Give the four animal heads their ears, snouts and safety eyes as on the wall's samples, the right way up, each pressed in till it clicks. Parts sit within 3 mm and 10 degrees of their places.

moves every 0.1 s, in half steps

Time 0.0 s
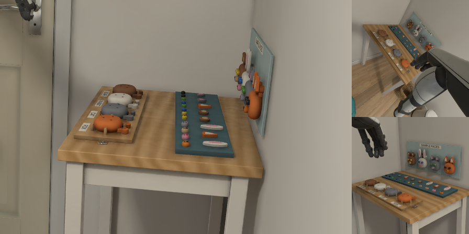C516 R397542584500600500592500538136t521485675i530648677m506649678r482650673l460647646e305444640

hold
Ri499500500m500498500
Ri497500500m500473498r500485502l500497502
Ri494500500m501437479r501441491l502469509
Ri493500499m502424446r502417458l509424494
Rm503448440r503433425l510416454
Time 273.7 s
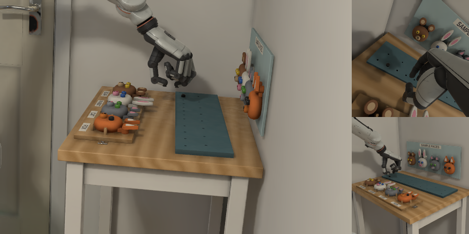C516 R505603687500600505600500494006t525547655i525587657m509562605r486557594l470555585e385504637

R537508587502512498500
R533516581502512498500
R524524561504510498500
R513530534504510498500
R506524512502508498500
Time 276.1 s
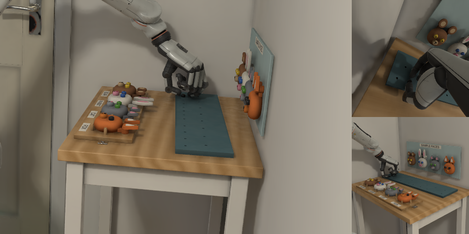C516 R516615706501600507598500481006t525547655i525587657m509562605r486557594l470555585e400514650

R498498498
hold
Rt500502500i500497500
R500498498t500504500i501495500
Rt500504500
R500498498t500504500i501495500
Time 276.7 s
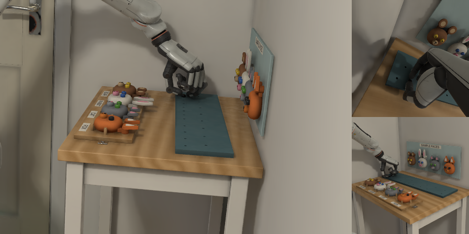C516 R516615706501600507598500481001t525550655i526582657m509562605r486557594l470555585e400514650

Rt500503500i500495500
Rt500498500i500495500
Rt500500499i500499499
Rt500502498i500499498m500500497r500500498l500501498
Rm500500496r500500496l500501497
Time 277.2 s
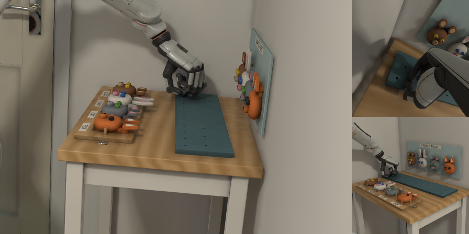C516 R516615706501600507598500481000t524550654i526580656m509562604r486557593l470556583e400514650

R500496498t500503499i500498499m500500495r500500496l501500496
R500494498m500500496r500500496l501501496
R498488498m500500496r500501497
R498482498r499501497l500501498
R500474500
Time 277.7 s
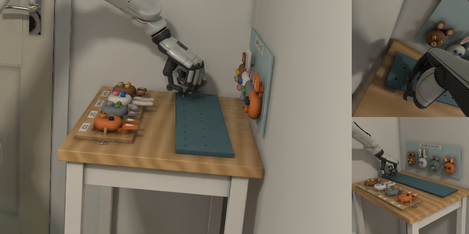C516 R516612706501600507598500481000t524550654i526580656m509562598r486558587l470557578e400513650

R500470498
R496458490500502500500
R489448478500504500500
R476448453500504500500
R464460429500504500500
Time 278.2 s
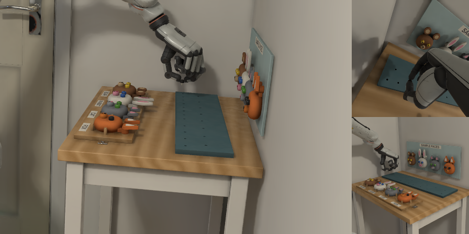C516 R512601699502600507598500478000t524550654i526580656m509562597r486558586l469557578e395509645

R455472411500506500500
R453486408
R453498406498504502500
R453500402498506502500
R453498406500506502500
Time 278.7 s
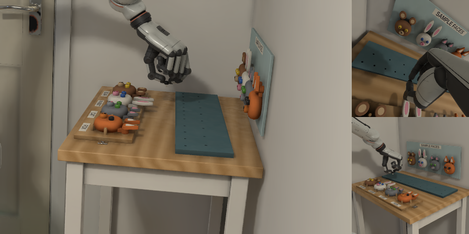C516 R500598673503600507596499473000t524550654i526580656m509562597r486558586l469557578e378501632

R453498406500506502500
R453498406498504502500
R453500406498504502500
R453500406498506502500
R453500406
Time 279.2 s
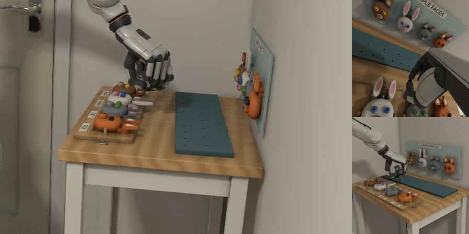C516 R487599648502600508595500469000t524550654i526580656m509562597r486558586l469557578e361498623

R453498404498504500500
R453498404498506500500
R453500408498506502500
R453500406498506502500
R457502409
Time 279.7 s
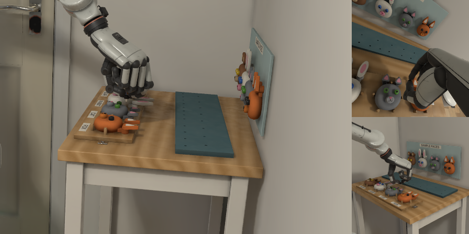C516 R474598622503600508594500465000t524550654i526580656m509562597r486558586l469557578e344499622

R461506419498504502500
R470512437498506502500
R481514459498506500500
R491510480
hold
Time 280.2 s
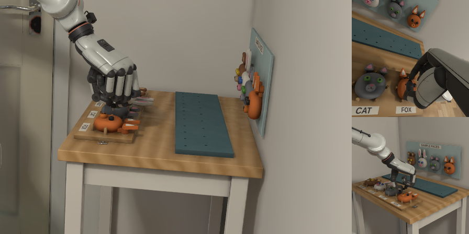C516 R468601610504600508592500462000t524550654i526580656m509562597r486558586l469557578e338500625

R500500500498500502500
hold
hold
hold
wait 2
R502500500
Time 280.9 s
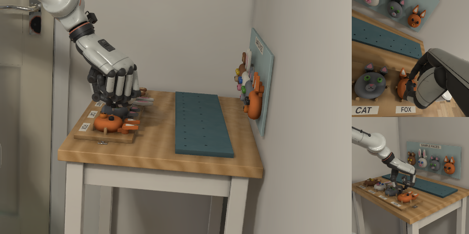C516 R468601610503600507592500462000t524550654i526580656m509562597r486558586l469557578e338500625

hold
hold
hold
R498510500
R498522502500500498500
R498520502
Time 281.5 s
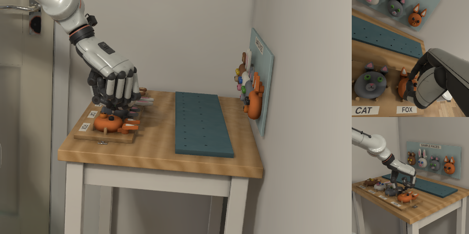C516 R468604610503600507592500462000t524550654i526580656m509562597r486558586l469557578e340500625

R500512500
R500510498
R500512498
hold
R500502498
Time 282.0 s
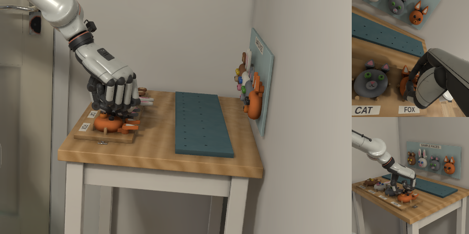C516 R468607610503600507592499462000t524550654i526580656m509562597r486558586l469557578e341500625

hold
hold
hold
Rt500501500i500499500
Rt500500499i500499500
Rt500499500i500501500
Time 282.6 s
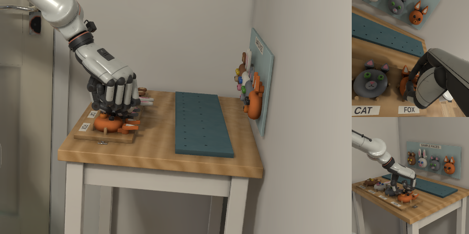C516 R468607610503600507592499462000t524550654i526580657m509562597r486558586l469557578e341500625

R500496500t500498500i500502500
R500490502492500504500t500497500i500503500
R500484502486500506500t500498500i499504500m500500503r500500503l500500502
R502488502490500504500m500499505
R500496500496502502500t500501500r500500503l500500502
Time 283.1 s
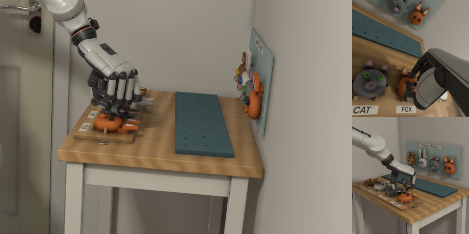C516 R468605610500600500592500461004t524547654i525584657m509561601r486558589l469557580e341500624

Ri500501500m499500503r500500503l500500502
Rm499501503r500500503l500500502
Rt500503500i500497500m500501503r500499504l501498504
R498500500500498500500t500505500i500495500
R496500498i500495500r500500501
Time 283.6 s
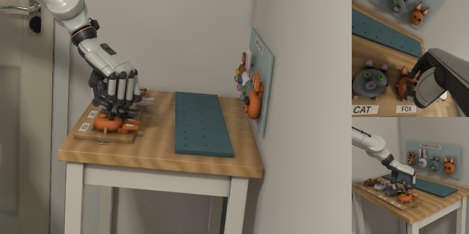C516 R468605610500600500592500462000t524552654i526582657m509562605r486557594l469555585e341500624

Rt500503501i501495500
Rt500503501i501495500
R500506500t500503500i501494500
R500514500t500504500
R500520500t500504500
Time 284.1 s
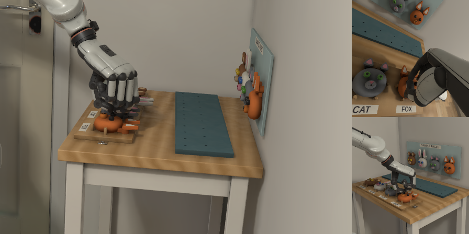C516 R468606610501600500592499462000t524556655i527575657m509562605r486557594l469555585e341500624

R496526500t502510495i502490495m500500498r500500498l501501498
R496532500t503519489i504481488m500500495r500500496l501501496
R494534502t505527483i506474482r500500496
R494532502i505475483m500500495r500500496l501501496
Rt505526485i505476485m500500496r500500496l501501497
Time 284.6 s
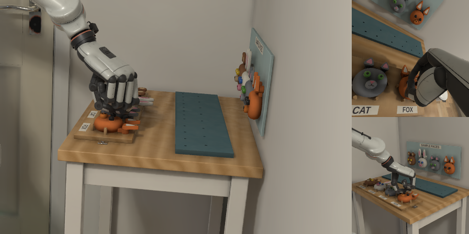C516 R468607610502600500592499462000t524558652i527573653m509562599r486557588l470557579e342499624

Rm500500496r500501496l501501497
Rm500500496r500501496l500501497
R494528500t505525486i505477486
R494508500t503514493i502488493m500500501r500499500l501499500
R494486500500498504500t500491502i498511502m499499507r500499506l501497504
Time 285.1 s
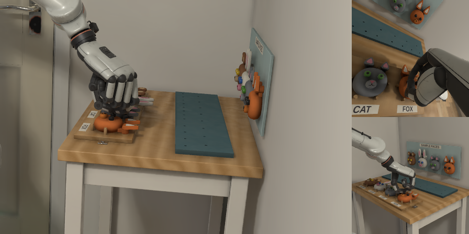C516 R468606610500600500592500462000t524558652i528573653m509562596r486557585l470557577e342500624

R498472498500486502500t499475506i496528505m499499508l500499504
R500462498500474500500t499475503i495529505m500500508r500499504l500499503
R500456492500470500500t499481502m500500503r500500503l500500502
R500452486500470500500m500501502r500500503l500500502
R499454474500472500500l500500503
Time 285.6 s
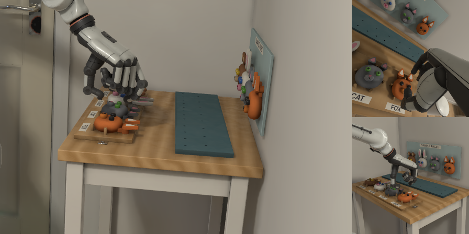C516 R467596608500600500599500485030t523531656i523603659m509562605r486556592l469556582e338500626

R497458460502474500500i500499499r499501502
R496462448502474500500l501500502
R498476438500474500500t500501500i500499500
R498486432500472500500
R495494426500470500500
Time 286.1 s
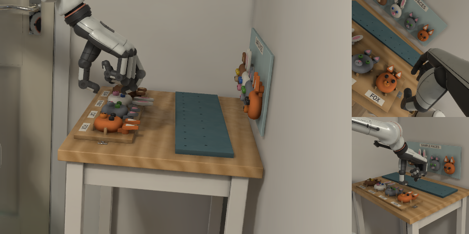C516 R467588592500600500599499511030t523531656i523602658m509562605r486557594l470556584e344499629

R493498420500468500500
R493502422500466502500
R496502432498466502500
R498502446498466502500
R497502462500468502500
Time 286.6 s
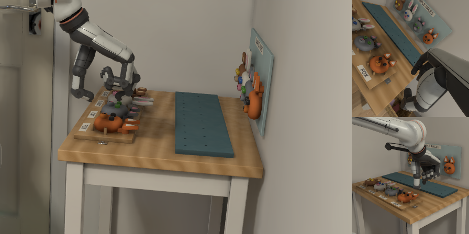C516 R466588574500600500591499542030t523531656i523602658m509562605r486557594l470556584e360498621

R497500478500480500500
R500500494498494500500
hold
hold
R498500500500500500500
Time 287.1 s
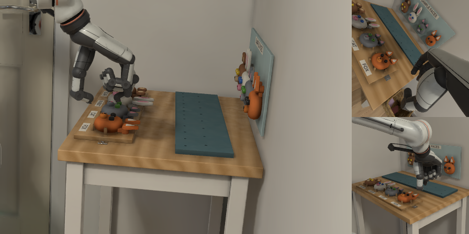C516 R466588572500600500588500547030t523531656i523602658m509562605r486557594l470556584e363498618

hold
hold
hold
hold
hold
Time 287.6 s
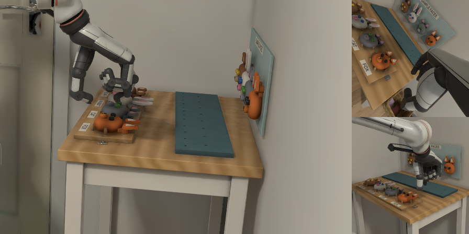C516 R465588572500600500588500547030t523531656i523602658m509562605r486557594l470556584e363498618

hold
hold
hold
hold
hold
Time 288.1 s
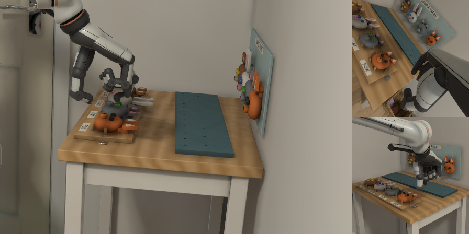C516 R465588572500600500588500547030t523531656i523602658m509562605r486557594l470556584e363498618

done
